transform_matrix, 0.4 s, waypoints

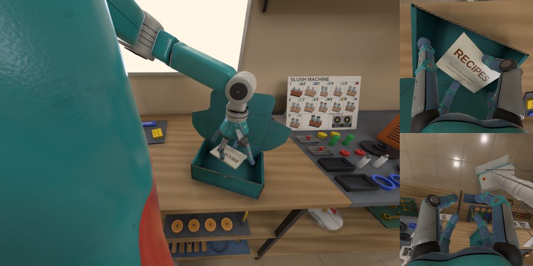R 361 -253 1087, 0 0 -100, -42 91 0, 46, tips 0 -29 123, 29 0 123, 0 30 123, -30 0 123. L 383 316 924, 0 0 -100, -96 -26 0, 58, tips 0 44 123, 81 0 120, 0 -28 122, -75 0 122. Base. Head 60 35. Camera 121 76 1240, 41 70 -58, 86 -51 0
right matrix: -0.908 -0.419 -0.004 0.361 -0.419 0.908 -0.003 -0.253 0.004 -0.001 -1.000 1.087; gripper: 0.046; thumb: 0.000 -0.029 0.123; index: 0.029 0.000 0.123; middle: 0.000 0.030 0.123; ring: -0.030 0.000 0.123
left matrix: 0.263 -0.965 0.003 0.383 -0.965 -0.263 0.000 0.316 0.001 -0.003 -1.000 0.924; gripper: 0.058; thumb: 0.000 0.044 0.123; index: 0.081 0.000 0.120; middle: 0.000 -0.028 0.122; ring: -0.075 0.000 0.122
base: 0.000 0.000 0.000
head: 1.039 0.619

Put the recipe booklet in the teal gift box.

right matrix: -0.908 -0.419 -0.004 0.361 -0.419 0.908 -0.003 -0.253 0.005 -0.001 -1.000 1.087; index: 0.030 0.000 0.123
left matrix: 0.260 -0.966 0.005 0.383 -0.966 -0.260 -0.001 0.316 0.002 -0.004 -1.000 0.875; gripper: 0.043; thumb: 0.000 0.037 0.122; index: 0.085 0.000 0.117; middle: 0.000 -0.017 0.118
head: 1.038 0.619
